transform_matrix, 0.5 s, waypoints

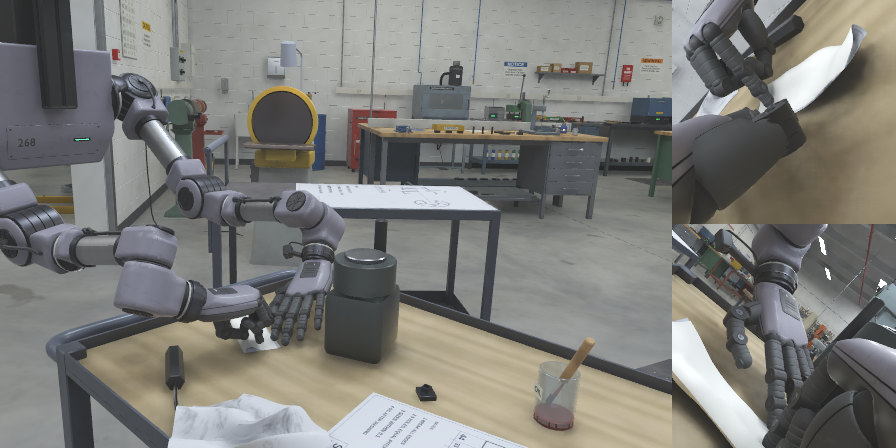R 680 1 854, 26 42 -87, 30 82 49, 0, tips 21 45 80, 20 46 124, 5 43 75, -11 40 66, -27 38 60. L 684 124 819, 21 -5 -98, -25 96 -11, 42, tips 55 -92 68, 30 -143 97, 5 -153 102, -20 -145 97, -44 -122 85. Base. Camera 1282 -643 1267, -56 80 -23, 81 58 3
right matrix: -0.917 0.304 0.258 0.680 0.390 0.817 0.424 0.001 -0.082 0.489 -0.868 0.854; gripper: 0.000; thumb: 0.021 0.045 0.080; index: 0.020 0.046 0.124; middle: 0.005 0.043 0.075; ring: -0.011 0.040 0.066; little: -0.027 0.038 0.060
left matrix: -0.946 -0.245 0.214 0.684 -0.262 0.964 -0.053 0.124 -0.193 -0.106 -0.975 0.819; gripper: 0.042; thumb: 0.055 -0.092 0.068; index: 0.030 -0.143 0.097; middle: 0.005 -0.153 0.102; ring: -0.020 -0.145 0.097; little: -0.044 -0.122 0.085
base: 0.000 0.000 0.000

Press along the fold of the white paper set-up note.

right matrix: -0.918 0.305 0.255 0.678 0.389 0.818 0.423 -0.002 -0.080 0.488 -0.869 0.852; little: -0.027 0.038 0.059
left matrix: -0.947 -0.246 0.206 0.684 -0.262 0.964 -0.052 0.123 -0.185 -0.103 -0.977 0.811; gripper: 0.040; thumb: 0.057 -0.091 0.068; index: 0.030 -0.140 0.101; little: -0.045 -0.122 0.085
